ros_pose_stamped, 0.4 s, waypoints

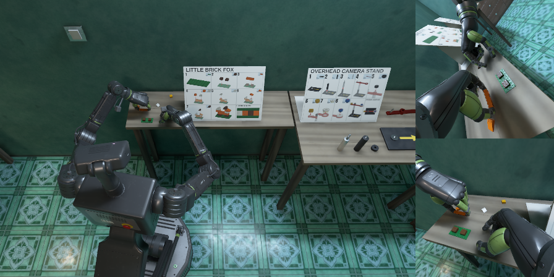R 561 6 808, -11 64 -76, 99 16 -1, 16, tips 15 25 125, 16 68 125, 6 44 74, -10 40 66, -21 39 60. L 601 115 811, 23 3 -97, -13 99 0, 29, tips 15 -12 124, 15 -70 125, 7 -44 65, -10 -41 58, -22 -41 53. Base. Camera -354 -431 2108, 54 10 -84, 19 -98 0
right_pose: {position: {x: 0.5610, y: 0.0059, z: 0.8075}, orientation: {x: -0.608, y: -0.714, z: -0.221, w: 0.268}}
right_gripper: {position: 0.0158}
right_thumb: {thumb_x: 0.0150, thumb_y: 0.0251, thumb_z: 0.1247}
right_index: {index_x: 0.0155, index_y: 0.0684, index_z: 0.1252}
right_middle: {middle_x: 0.0061, middle_y: 0.0436, middle_z: 0.0741}
right_ring: {ring_x: -0.0098, ring_y: 0.0398, ring_z: 0.0660}
right_little: {little_x: -0.0210, little_y: 0.0386, little_z: 0.0597}
left_pose: {position: {x: 0.6014, y: 0.1149, z: 0.8115}, orientation: {x: -0.066, y: 0.991, z: 0.007, w: 0.114}}
left_gripper: {position: 0.0293}
left_thumb: {thumb_x: 0.0154, thumb_y: -0.0125, thumb_z: 0.1243}
left_index: {index_x: 0.0153, index_y: -0.0698, index_z: 0.1252}
left_middle: {middle_x: 0.0067, middle_y: -0.0437, middle_z: 0.0648}
left_ring: {ring_x: -0.0097, ring_y: -0.0406, ring_z: 0.0577}
left_little: {little_x: -0.0215, little_y: -0.0405, little_z: 0.0526}
base: {forward: 0.0000, left: 0.0000, turn_left: 0.000}

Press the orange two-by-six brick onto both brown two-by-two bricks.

right_pose: {position: {x: 0.5609, y: 0.0065, z: 0.8082}, orientation: {x: -0.608, y: -0.714, z: -0.221, w: 0.267}}
right_gripper: {position: 0.0154}
right_thumb: {thumb_x: 0.0152, thumb_y: 0.0259, thumb_z: 0.1247}
right_index: {index_x: 0.0154, index_y: 0.0685, index_z: 0.1252}
right_middle: {middle_x: 0.0057, middle_y: 0.0436, middle_z: 0.0732}
right_ring: {ring_x: -0.0098, ring_y: 0.0397, ring_z: 0.0660}
right_little: {little_x: -0.0206, little_y: 0.0386, little_z: 0.0597}
left_pose: {position: {x: 0.6107, y: 0.1127, z: 0.8022}, orientation: {x: -0.091, y: 0.963, z: 0.021, w: 0.254}}
left_gripper: {position: 0.0155}
left_thumb: {thumb_x: 0.0165, thumb_y: -0.0279, thumb_z: 0.1224}
left_index: {index_x: 0.0172, index_y: -0.0550, index_z: 0.1214}
left_middle: {middle_x: 0.0067, middle_y: -0.0447, middle_z: 0.0627}
left_ring: {ring_x: -0.0097, ring_y: -0.0417, ring_z: 0.0562}
left_little: {little_x: -0.0214, little_y: -0.0412, little_z: 0.0515}
base: {forward: 0.0003, left: -0.0005, turn_left: 0.000}
